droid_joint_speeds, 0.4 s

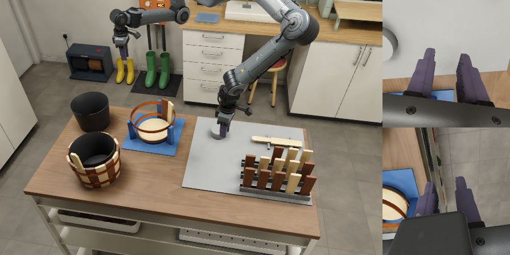R joints -18 -1 3 124 0 -106 43, 320 -260 280, 0 0 -100, -72 -70 0, 25. L joints 65 78 -120 112 -37 -24 49, 250 419 195, 3 1 -100, 90 43 3, 30. Torso joints 756. Base. Camera 996 1061 1155, -47 -55 -69, -76 65 1

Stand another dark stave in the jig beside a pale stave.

[0.00, 0.00, 0.00, 0.00, 0.00, 0.00, 0.00, 0.73, -0.07, 0.29, 0.09, -0.41, 0.07, 0.47, -0.15, 0.68, 0.000, 0.000, 0.000, 0.000]
